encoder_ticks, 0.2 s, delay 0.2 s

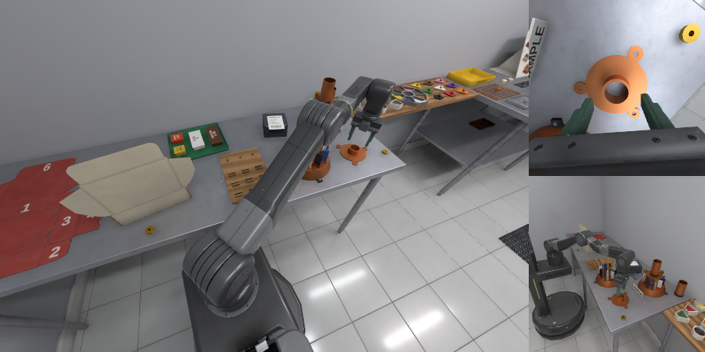R joints 64 75 12 0 93 -3, 336 -719 77, -1 0 -100, -87 -49 0, 68. Torso joints 418. Base. Head -26 49. Camera -99 -38 636, 58 -28 -76, -43 -90 0
2777,2906,2183,2046,3106,2009,68,418,0,0,2048,1755,2611

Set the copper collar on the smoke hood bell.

2777,2907,2193,2045,3092,2009,68,418,0,0,2048,1755,2611
